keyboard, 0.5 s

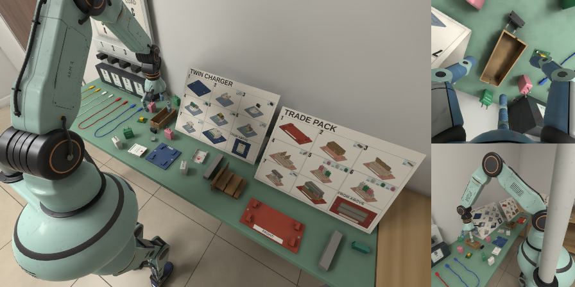R -258 605 803, 0 100 -1, -87 0 50, 104, tips 0 -60 146, 52 30 147, -52 30 147. Base. Camera 1537, 2 73 68, 100 -2 0

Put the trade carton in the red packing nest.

> a2 f15 w3 x1
